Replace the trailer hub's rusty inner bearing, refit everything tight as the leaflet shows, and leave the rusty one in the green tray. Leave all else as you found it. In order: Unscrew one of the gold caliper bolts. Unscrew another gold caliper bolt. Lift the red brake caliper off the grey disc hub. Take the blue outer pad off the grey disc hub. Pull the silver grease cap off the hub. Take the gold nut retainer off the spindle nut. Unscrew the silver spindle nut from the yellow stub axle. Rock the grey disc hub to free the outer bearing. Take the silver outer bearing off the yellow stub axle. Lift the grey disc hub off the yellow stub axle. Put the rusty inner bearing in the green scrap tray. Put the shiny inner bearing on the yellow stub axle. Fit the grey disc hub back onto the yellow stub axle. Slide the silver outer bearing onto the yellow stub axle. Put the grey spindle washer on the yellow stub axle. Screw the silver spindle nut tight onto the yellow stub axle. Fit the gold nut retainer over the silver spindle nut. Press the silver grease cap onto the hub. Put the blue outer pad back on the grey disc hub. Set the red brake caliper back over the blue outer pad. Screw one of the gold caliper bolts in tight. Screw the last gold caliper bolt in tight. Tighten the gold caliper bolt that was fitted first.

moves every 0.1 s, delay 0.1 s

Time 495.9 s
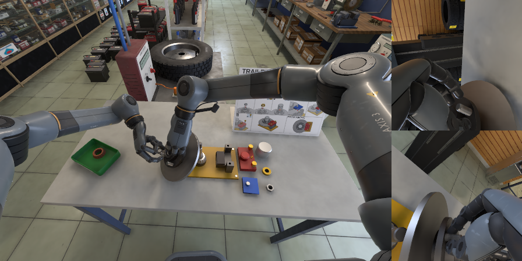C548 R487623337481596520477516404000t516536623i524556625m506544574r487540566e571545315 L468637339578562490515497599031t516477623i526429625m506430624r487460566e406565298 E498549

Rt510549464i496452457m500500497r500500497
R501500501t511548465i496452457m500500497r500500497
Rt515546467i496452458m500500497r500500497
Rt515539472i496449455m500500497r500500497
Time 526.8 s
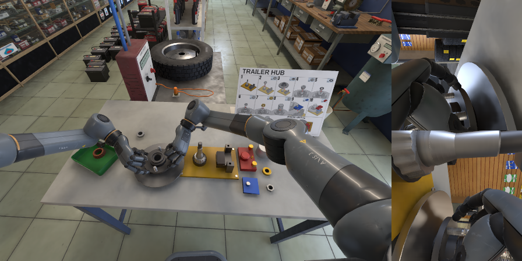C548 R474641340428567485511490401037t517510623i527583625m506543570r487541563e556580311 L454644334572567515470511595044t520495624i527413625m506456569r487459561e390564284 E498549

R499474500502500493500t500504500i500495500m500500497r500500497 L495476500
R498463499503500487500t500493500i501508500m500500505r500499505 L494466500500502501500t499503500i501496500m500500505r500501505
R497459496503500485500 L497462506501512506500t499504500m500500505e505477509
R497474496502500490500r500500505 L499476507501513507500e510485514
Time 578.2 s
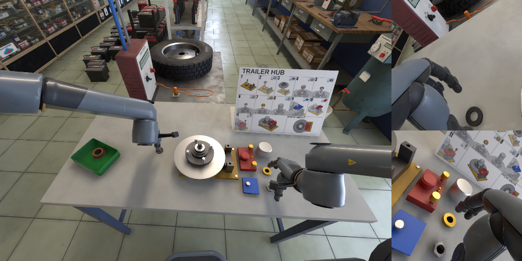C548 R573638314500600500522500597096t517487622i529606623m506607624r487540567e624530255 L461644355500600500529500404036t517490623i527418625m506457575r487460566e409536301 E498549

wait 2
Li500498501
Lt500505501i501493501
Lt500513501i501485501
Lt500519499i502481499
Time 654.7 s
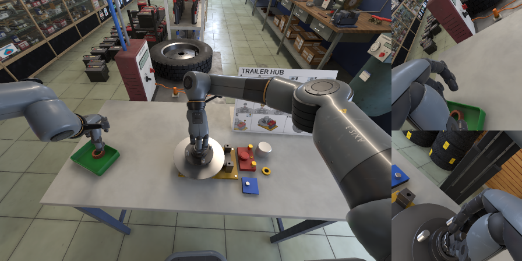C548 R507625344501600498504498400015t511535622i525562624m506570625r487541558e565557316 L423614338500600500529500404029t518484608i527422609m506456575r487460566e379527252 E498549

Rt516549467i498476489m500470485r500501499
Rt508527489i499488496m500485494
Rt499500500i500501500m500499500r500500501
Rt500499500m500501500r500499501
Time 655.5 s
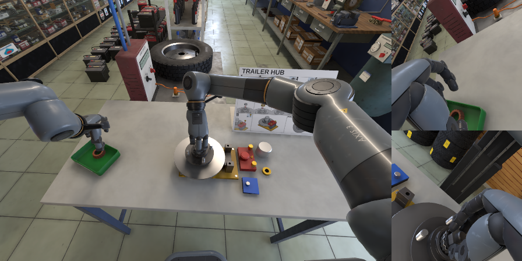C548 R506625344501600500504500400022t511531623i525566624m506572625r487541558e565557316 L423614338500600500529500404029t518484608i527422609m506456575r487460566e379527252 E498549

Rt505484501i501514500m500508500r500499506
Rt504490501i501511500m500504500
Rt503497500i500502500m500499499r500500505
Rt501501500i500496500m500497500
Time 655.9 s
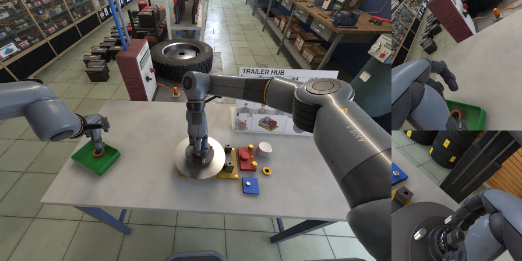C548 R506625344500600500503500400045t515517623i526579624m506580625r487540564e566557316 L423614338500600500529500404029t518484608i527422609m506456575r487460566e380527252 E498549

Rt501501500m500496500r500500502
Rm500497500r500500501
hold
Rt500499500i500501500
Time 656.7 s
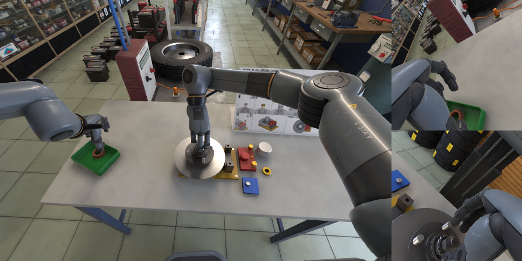C548 R510616343500600500517500401041t516517623i526576624m506575624r487540566e568552316 L423614338500600500529500404029t518484608i527422609m506456575r487460566e379527252 E498549

R539495492500455500500e514471496
R542499492500453500500e516467494
R543500492500452500500
R542501491500452500500
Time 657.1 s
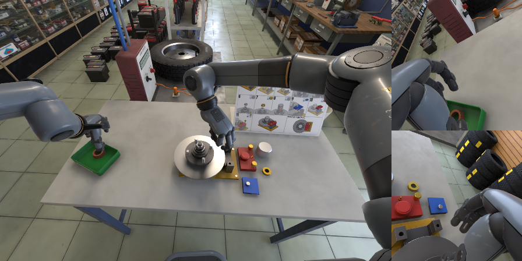C548 R527615340499600501576501435041t516517623i526576624m506575624r487540566e576539313 L423614338500600500529500404029t518484608i527422609m506456575r487460566e380527252 E498549

R542504491500452499500
R542507491500452499500
R542512491500452500500
R542516491500452500500
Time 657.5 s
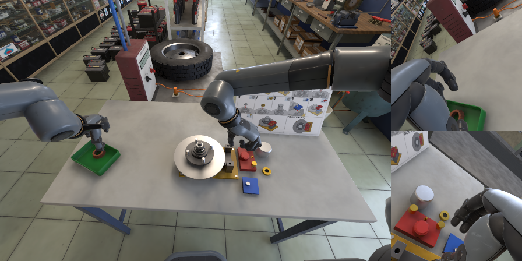C548 R546618337499600500600501502041t516517623i526576624m506575624r487540566e592531304 L423614338500600500529500404029t518484608i527422609m506456575r487460566e380527252 E498549

R542518491500452500500
R541519491501452500500
R540519491501453500500
R540520491501453500500
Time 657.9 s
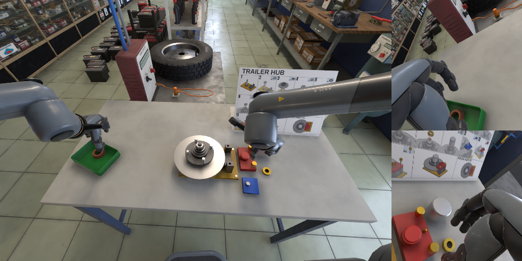C548 R564627333500600500573500568041t516517623i526576624m506575624r487540566e612529284 L423614338500600500529500404029t518484608i527422609m506456575r487460566e379527252 E498549

R533528492501462500500
R521541494501476501500
R511536498500488501500
R504518500500496500500
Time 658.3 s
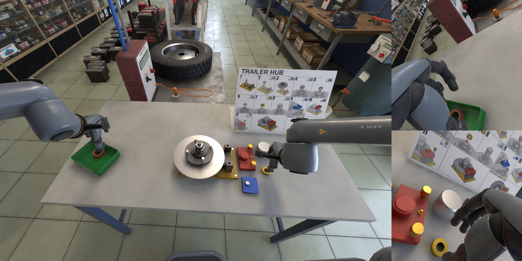C548 R574641331500600500540500592041t516517623i526576624m506575624r487540566e620533272 L423614338500600500529500404029t518484608i527422609m506456575r487460566e379527252 E498549

Rm500501500
hold
R500499499500500500500
hold
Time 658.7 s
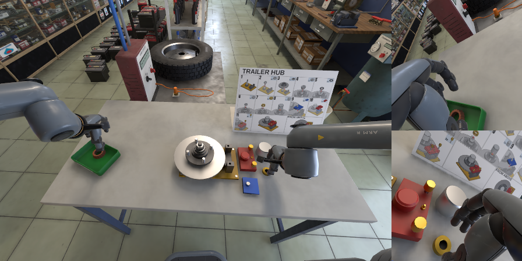C548 R575642331500600500539500592042t516517623i526576624m506576624r487540566e620533272 L423614338500600500529500404029t518484608i527422609m506456575r487460566e379527252 E498549

R501503501
R502515502
R503525502e493508519
R502526501
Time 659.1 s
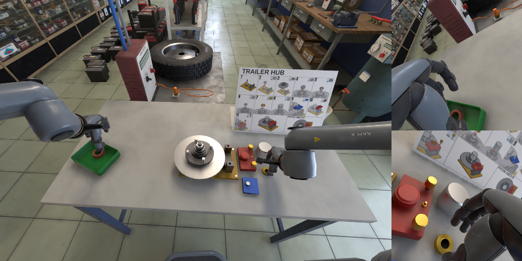C548 R576648332500600500539500592042t516517623i526576624m506576624r487540566e619535276 L423614338500600500529500404029t518484608i527422609m506456575r487460566e380527252 E498549

R501520500
R500511500
hold
hold
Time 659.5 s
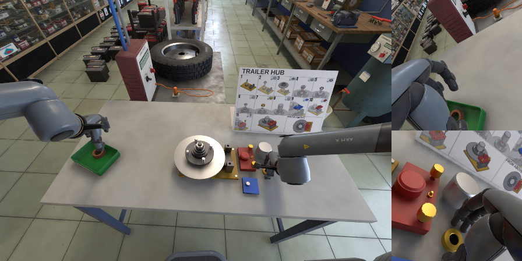C548 R576653332500600500539499592042t516517623i526576624m506576624r487540566e617538280 L423614338500600500529500404029t518484608i527422609m506456575r487460566e379527252 E498549

Rt501503500i500498500m500497500
Rt501505500i500496500m500496500
Rm500496500
Rt500504500i500496500m500496500
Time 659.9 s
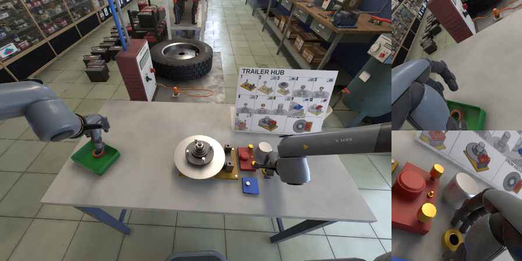C548 R576653332500600501539499592035t517521623i526574624m506573624r487540566e617538280 L423614338500600500529500404029t518484608i527422609m506456575r487460566e379527252 E498549

Rt500503500i500496500m500496500
Rt500503500i500496500m500496500
Rt500504500i500496500m500496500
Rt500499500i500496500m500501500
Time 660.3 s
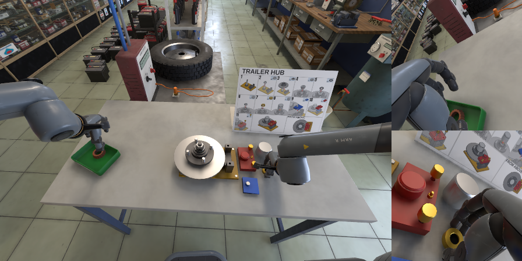C548 R576653332500600501539499592029t517524624i526570625m506569624r487540566e618538280 L423614338500600500529500404029t518484608i527422609m506456575r487460566e380527252 E498549

Ri500495500m500501500
hold
Rt500505500i500499500m500498500
Rt500507499i500499499m500497499r500500497
hold
Ri500497499m500497499r500500497
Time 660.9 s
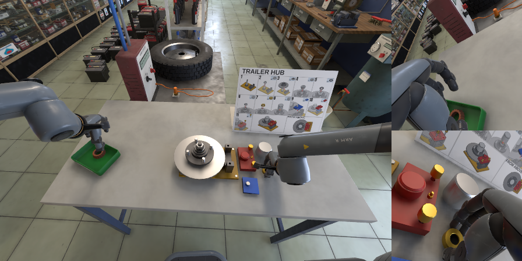C548 R576653332500600501539499592028t517524624i526570624m506569624r487540564e618538280 L423614338500600500529500404029t518484608i527422609m506456575r487460566e380527252 E498549

Rr500500497
hold
Rr500501498
R501500499
R500496499
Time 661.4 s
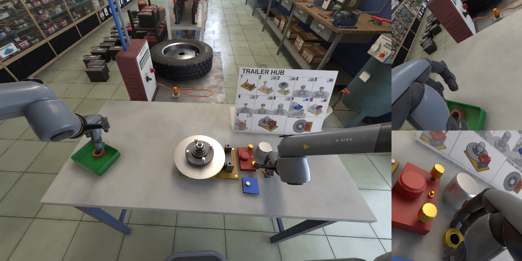C548 R576653332500600500539500592028t517524623i526570624m506569624r487541561e618538280 L423614338500600500529500404029t518484608i527422609m506456575r487460566e380527252 E498549

R500491500
R500488500
R500488499
R500488500
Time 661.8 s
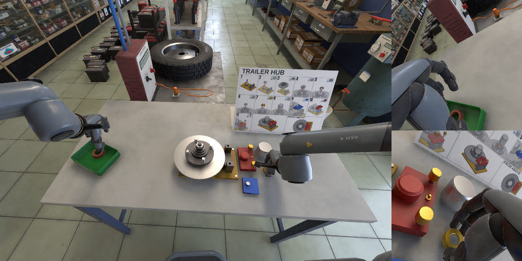C548 R576650332500600500539500592028t517524623i526569624m506568624r487541561e619536277 L423614338500600500529500404029t518484608i527422609m506456575r487460566e379527252 E498549

R500490501
R500494500
hold
R500500500
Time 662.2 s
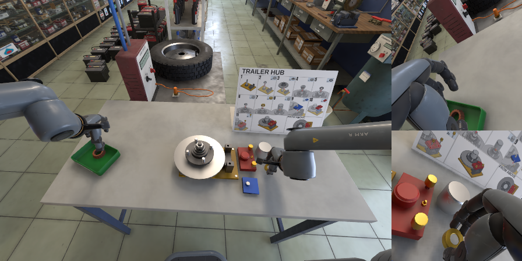C548 R576646332500600500539500592028t517524623i526569624m506568624r487541561e619534275 L423614338500600500529500404029t518484608i527422609m506456575r487460566e379527252 E498549

hold
R500497500
R500485500
R499474501
R494468501
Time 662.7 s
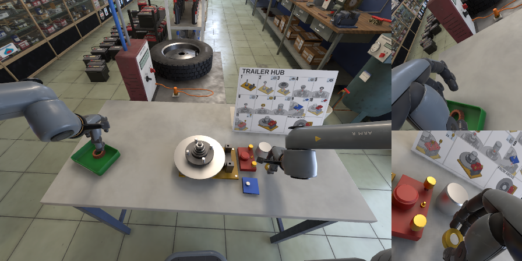C548 R576642332500600500539500592028t517524623i526569624m506568624r487541561e621532270 L423614338500600500529500404029t518484608i527422609m506456575r487460566e379527252 E498549

R486466502
R471469504e493489509
R458473507e484488528
R452476509e478488537
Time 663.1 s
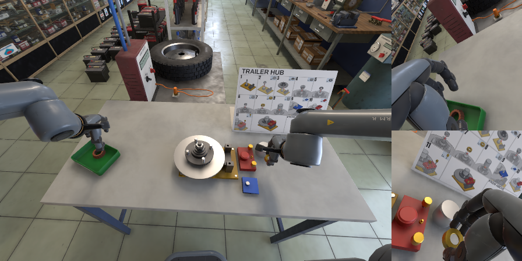C548 R566628333500600500539500592028t517524623i526569624m506568624r487541561e618528274 L423614338500600500529500404029t518484608i527422609m506456575r487460566e379527252 E498549

R450477509
R449479509
R448482508
R447487509
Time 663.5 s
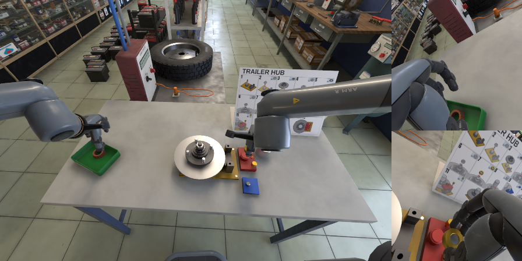C548 R544618337500600500540500592028t517524623i526569624m506568624r487541561e605524290 L423614338500600500529500404029t518484608i527422609m506456575r487460566e380526252 E498549

R445493509e453498538
R444498509e450501535
R445500510e451506530
R450504508t501505499r500501499e455508524
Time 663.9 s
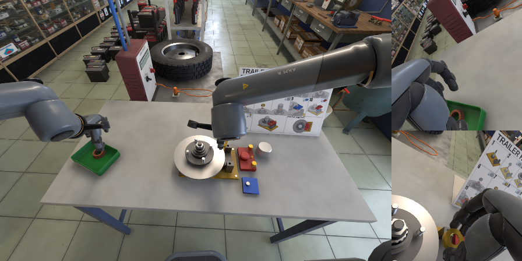C548 R520615341500600500540500592028t517524623i526569624m506568624r487541561e584524306 L423614338500600500529500404029t518484608i527422609m506456575r487460566e380526252 E498549

R459506506
R477504503
R494501501
hold
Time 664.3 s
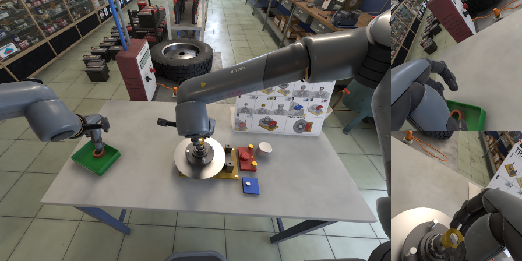C548 R505617343500600500539500592028t517524623i526569624m506568624r487542560e574527310 L423614338500600500529500404029t518484608i527422609m506456575r487460566e380526252 E498549

hold
hold
hold
R500504501
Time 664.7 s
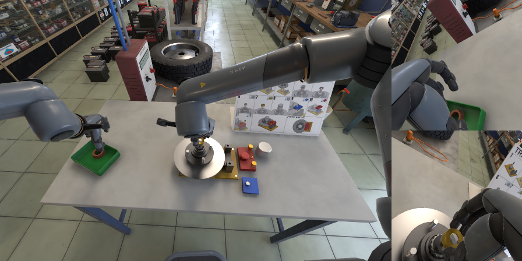C548 R505617343500600500539500592028t517524623i526569624m506568624r487542560e574527311 L423614338500600500529500404029t518484608i527422609m506456575r487460566e379527252 E498549

R502507502
R502508501
R501508500
R500508500
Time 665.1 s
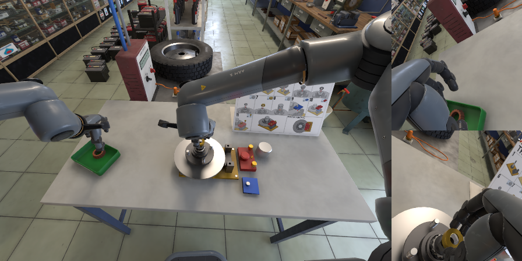C548 R505620344500600500539500592028t517524623i526569624m506568624r487542560e573528311 L423614338500600500529500404029t518484608i527422609m506456575r487460566e379527252 E498549

R500508500
R500508500
R500507500
R500504500
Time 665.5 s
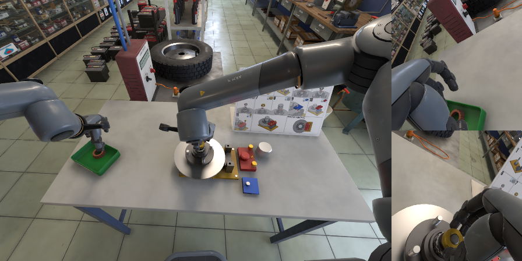C548 R506623344500600500539500592028t517524623i526569624m506568624r487542560e573530312 L423614338500600500529500404029t518484608i527422609m506456575r487460566e380527252 E498549

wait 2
Rt500503500i500499500m500499500
Rt500499500i500499500m500499500
Ri500501500m500501500
Rt500498500i500502500m500502500
Rt500498500i500503500m500503500
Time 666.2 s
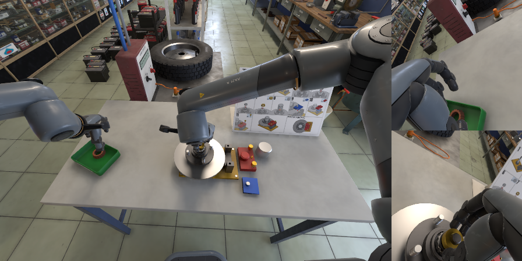C548 R505624344500600500539500592031t517522624i526570624m506570624r487542560e573531312 L423614338500600500529500404029t518484608i527422609m506456575r487460566e379526252 E498549

Rt500497500i500503500m500503500
Rt500496500i500503500m500505500r500499502
Ri500503500r500499504
Rr500499505
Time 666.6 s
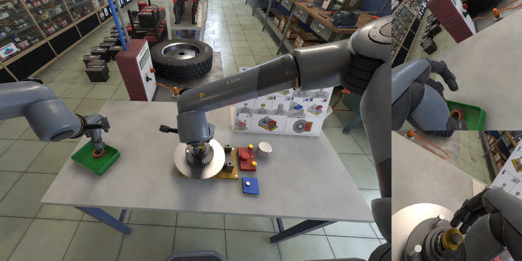C548 R506624344500600500539500592039t517519624i526574624m506575624r487541562e573531312 L423614338500600500529500404029t518484608i527422609m506456575r487460566e379526252 E498549

R500500499r500499504
Rr500499503
Rr500500502
hold
hold
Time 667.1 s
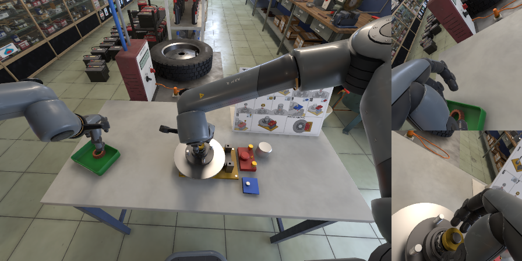C548 R505624344500600500539500592041t517518624i526575624m506575624r487540567e573531312 L423614338500600500529500404029t518484608i527422609m506456575r487460566e379527252 E498549

R502481501
R507463502t500497500i500503500m500503500
R525467503t500491500i501509500m500509500
R546482505t500488500i501512500m500512500
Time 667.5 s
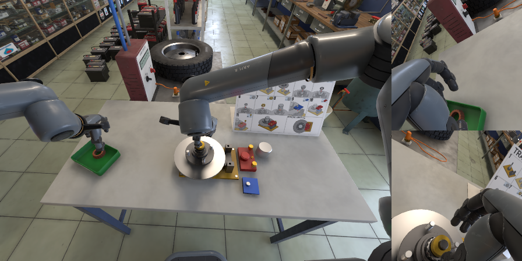C548 R511613344500600500539500592048t517515624i526579624m506579624r487540567e580524308 L423614338500600500529500404029t518484608i527422609m506456575r487460566e380527252 E498549

R558493508
R562500509
R561507509
R560513508e538504467
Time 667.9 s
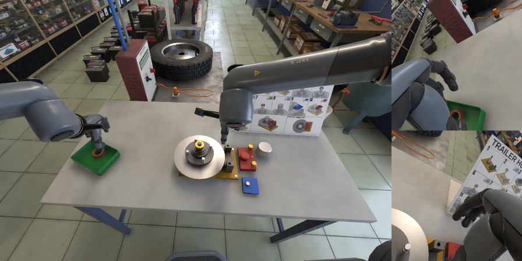C548 R536613348499600500539500592065t517506624i527588624m506588624r487540567e601524294 L423614338500600500529500404029t518484608i527422609m506456575r487460566e379527252 E498549

R557520507
R554526507
R554530508
R553532508
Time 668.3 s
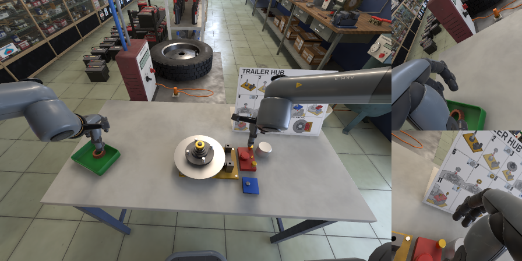C548 R562623352500600499539501592066t517506624i527588624m506588624r487540567e613528283 L423614338500600500529500404029t518484608i527422609m506456575r487460566e379527252 E498549

R545536506
R533537504
R518525502e499507505
hold
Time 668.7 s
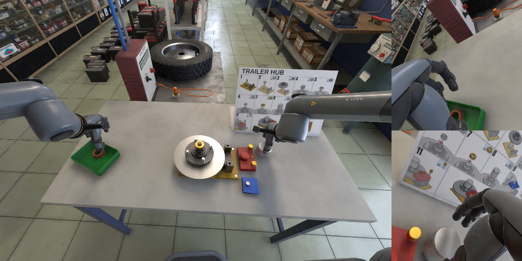C548 R577638354500600499539501592066t517506624i527588624m506588624r487540567e616533281 L423614338500600500529500404029t518484608i527422609m506456575r487460566e379527252 E498549

hold
R499499499
hold
hold
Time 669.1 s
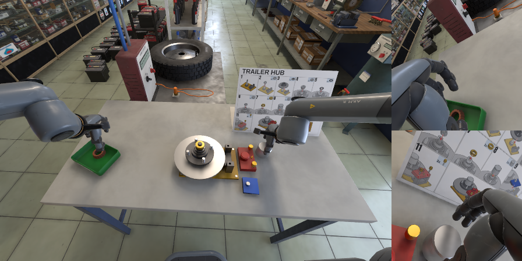C548 R577638354500600500539500592066t517506624i527588624m506588624r487540567e616533281 L423614338500600500529500404029t518484608i527422609m506456575r487460566e380527252 E498549

R501513503
R501525505
R501526503
R500521501
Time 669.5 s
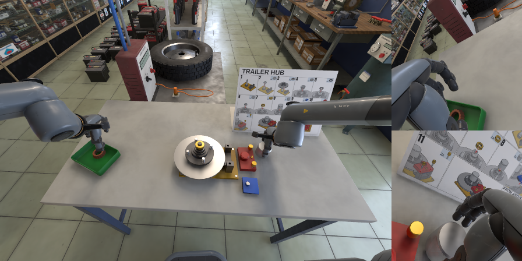C548 R577646355500600500539500592066t517506624i527588624m506588624r487540567e614537285 L423614338500600500529500404029t518484608i527422609m506456575r487460566e380527252 E498549

R500511500
hold
R500500499
Rt500504500i500496500m500497500
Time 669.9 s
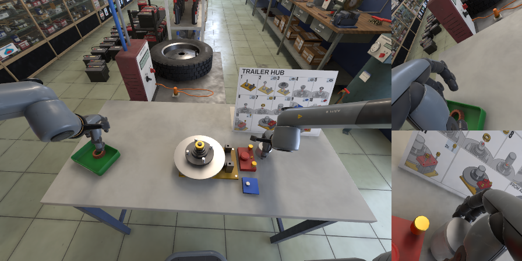C548 R577649355500600500539500592066t517506624i527588624m506588624r487540567e613538287 L423614338500600500529500404029t518484608i527422609m506456575r487460566e379527252 E498549

Rt500506500i499494500m500495500
Ri499494500m500495500
Rt500505500i499494500m500495500
Rt500504500i500495500m500495500
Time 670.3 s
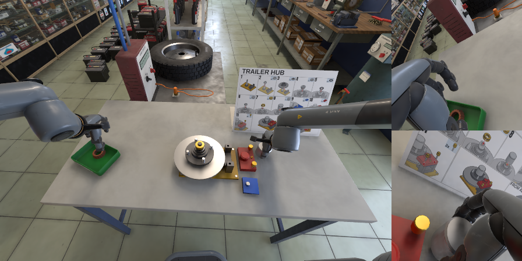C548 R577649355500600500539500592055t517511624i527582624m506582624r487540567e613538287 L423614338500600500529500404029t518484608i527422609m506456575r487460566e379527252 E498549

Rt500499500i500500501m500495500
Rt501510499i500495500m500496499
Rt503535492i499483497m500486496r500500497
Rt505554480i498473493m500476492
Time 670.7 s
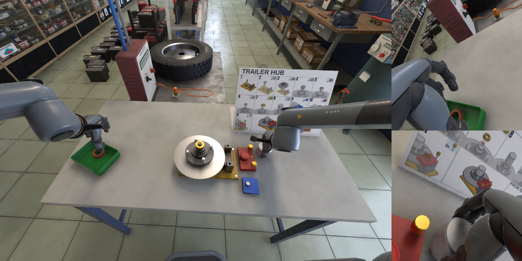C548 R577649355500600500539500592051t517512623i527579625m506580624r487540566e613538287 L423614338500600500529500404029t518484608i527422609m506456575r487460566e379527252 E498549

Rt507558475i498470492m500472490r500500497
Rt508558474i497467491m500469489r500500497
Rr500500497
Rr500500497
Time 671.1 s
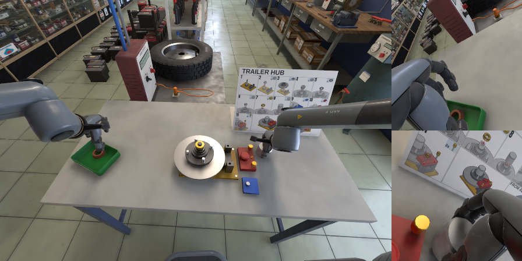C548 R577649355500600500539500592048t515514623i526578625m506580624r487541562e613538287 L423614338500600500529500404029t518484608i527422609m506456575r487460566e379526252 E498549

Rt509558473r500500497
hold
R500497500r500501497
R500485500
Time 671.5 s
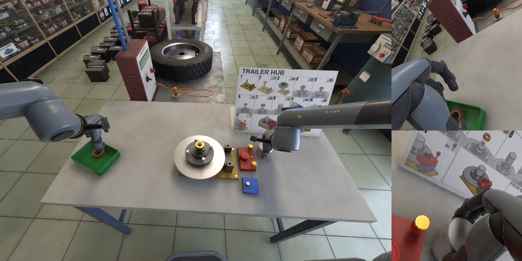C548 R577649355500600500539500592048t514514623i526578625m506580624r487541558e613538287 L423614338500600500529500404029t518484608i527422609m506456575r487460566e379527252 E498549

R500473500
R497465500t510558473r500501499
R491463498
R477464497e498485495
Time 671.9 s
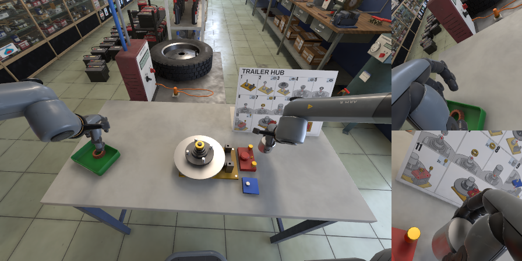C548 R575635355500600500539500592048t514514623i526578625m506580624r486542557e616533281 L423614338500600500529500404029t518484608i527422609m506456575r487460566e379527252 E498549

R463466495e492486505
R453468493e487487513
R449470493
R447473492
